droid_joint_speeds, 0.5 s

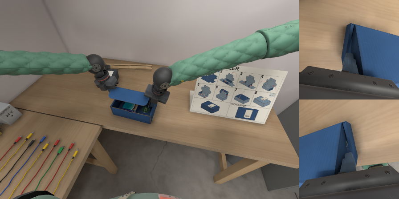R joints 101 32 -117 127 -106 57 -65, 586 3 116, 13 19 -97, -27 -94 -22, 0. L joints 96 58 -112 120 90 -62 45, 649 225 116, 0 -23 -97, -28 -93 22, 0. Torso joints 759. Base. Head 2 48. Camera 142 5 656, 66 2 -75, 3 -100 0

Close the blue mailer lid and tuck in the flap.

[0.00, -0.02, -0.02, 0.03, -0.13, 0.04, 0.10, 1.00, 0.00, 0.02, -0.03, 0.04, -0.11, 0.08, 0.04, 1.00, 0.001, 0.000, 0.000, 0.000, 0.00, 0.00]
